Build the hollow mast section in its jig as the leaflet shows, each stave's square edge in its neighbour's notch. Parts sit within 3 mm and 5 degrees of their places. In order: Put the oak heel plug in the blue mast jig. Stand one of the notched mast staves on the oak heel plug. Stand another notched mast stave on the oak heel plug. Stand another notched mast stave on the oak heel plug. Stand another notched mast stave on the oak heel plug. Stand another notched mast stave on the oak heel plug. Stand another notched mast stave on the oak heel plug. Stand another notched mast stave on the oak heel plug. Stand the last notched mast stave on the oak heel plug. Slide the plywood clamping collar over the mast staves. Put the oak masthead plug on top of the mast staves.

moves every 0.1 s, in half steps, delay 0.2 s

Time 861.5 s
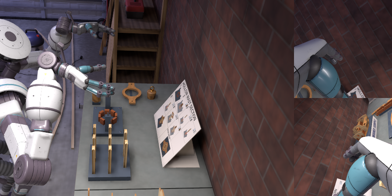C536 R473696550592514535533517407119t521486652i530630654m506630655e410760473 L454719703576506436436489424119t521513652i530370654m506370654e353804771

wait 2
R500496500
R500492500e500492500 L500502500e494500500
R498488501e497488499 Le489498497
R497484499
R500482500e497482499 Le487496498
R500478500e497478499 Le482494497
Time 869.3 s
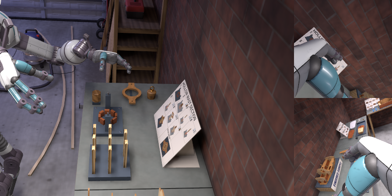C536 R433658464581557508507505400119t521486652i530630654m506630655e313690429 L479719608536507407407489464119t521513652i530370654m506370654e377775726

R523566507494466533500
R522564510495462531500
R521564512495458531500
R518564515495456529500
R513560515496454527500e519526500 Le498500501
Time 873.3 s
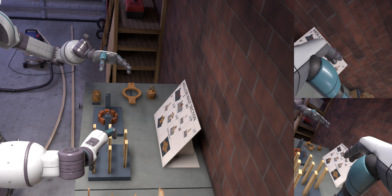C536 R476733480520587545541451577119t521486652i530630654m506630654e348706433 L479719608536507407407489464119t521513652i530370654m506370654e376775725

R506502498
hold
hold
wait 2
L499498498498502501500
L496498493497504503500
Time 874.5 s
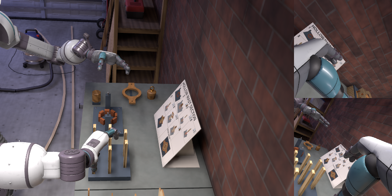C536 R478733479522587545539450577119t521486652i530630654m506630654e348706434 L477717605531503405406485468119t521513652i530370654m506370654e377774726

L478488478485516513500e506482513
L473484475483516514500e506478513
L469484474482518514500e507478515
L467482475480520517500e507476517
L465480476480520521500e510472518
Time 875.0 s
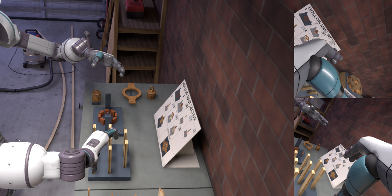C536 R478733479523587545539450577119t521486652i530630654m506630654e348706434 L470714599519492402406471484119t521514652i530370654m506370654e379770728

L463474476478522522500e508468518
L462474479474522525500e508468518
L460472481474522529500e507466521
L461472483474522531500e507464521
L464468486473522534500e507460521
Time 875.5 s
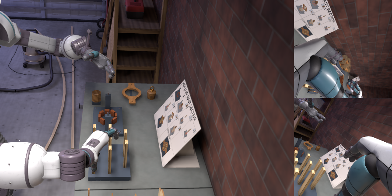C536 R478733479522587545539450577119t521486652i530630654m506630654e348706434 L459707592504473404414451511119t521514652i530370654m506370654e381763732

L465468490472522536500e505460523
L469466495471522539500e505460523
L472464498470520543500e504458524
L476464504469518546500e502456525
L481462506469518546500e501456523
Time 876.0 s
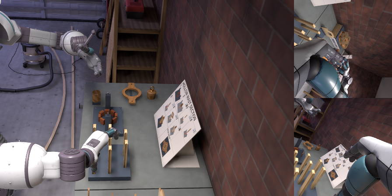C536 R478733479522587545539450577119t521486652i530630654m506630654e348706434 L450697590500448415439432542119t521514652i530370654m506370654e383754737

L489464510469516548500e499458523
L494464514468514550500e499456521
L502468518469512552500e495458523
L509470522469508554500e494460521
L516472529469506554500e492462521
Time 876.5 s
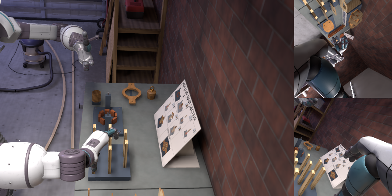C536 R478733479523587545539450577119t521486652i530630654m506630654e348706434 L447686593518428433480431569119t521514652i530370654m506370654e383742744

L523482532467502555500e490462522
L531486536467498555500e488460521
L534490540468496557500
L539504542468494559500
L542512545470492558500
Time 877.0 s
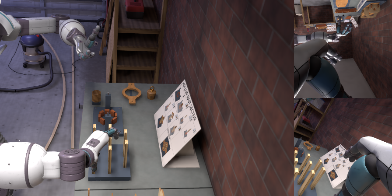C536 R478733479523587545539450577119t521486652i530630654m506630654e348706434 L455680603555429455512454588119t521514652i530370654m506370654e380731749

L541520550470488558500e481466521
L541530554470486558500e479468519
L537540555472484557500e479466519
L533544557474482557500
L527554558475480559500
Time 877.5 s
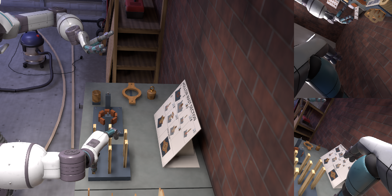C536 R478733479523587545539450577119t521486652i530630654m506630654e348706434 L468687618589460480518491598119t521514652i530370654m506370654e376721755

L522558560476478556500
L515564560477476554500e476468516
L506568559479476553500e474466517
L498568558479476553500e475470514
L491570556481474552500e477476514
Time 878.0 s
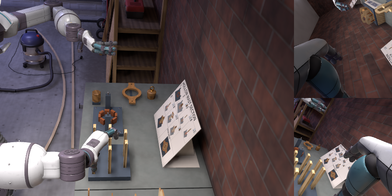C536 R478733479523587545539450577119t521486652i530630654m506630654e348706434 L474705635600508503495519598119t521514652i530370654m506370654e369713760

L484568554482474550500e478478511
L477562552486476547500e476478512
L472566549487476544500e478482511
L466560545486476542500e480484509
L462552540488476540500e480486509
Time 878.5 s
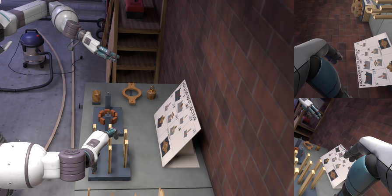C536 R478734479522587545539450577119t521486652i530630654m506630654e348706434 L469725651583552519463525590119t521514652i530370654m506370654e362706764

L459550536490478539500e482488508
L458548533491480537500e482488508
L459544530492482534500e485492505
L461534527495484529500e486490502
L461534523494484527500e487492504
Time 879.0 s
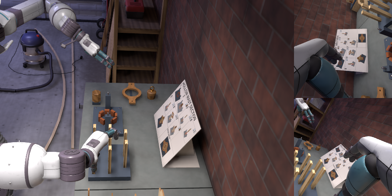C536 R478733479522587545539450577119t521486652i530630654m506630654e348706434 L457741661555579526439517577119t521514652i530370654m506370654e356703766

L464526518495486525500
L468522517497488522500
L471520514495490518500
L476516510497492516500
L480510509498492513500
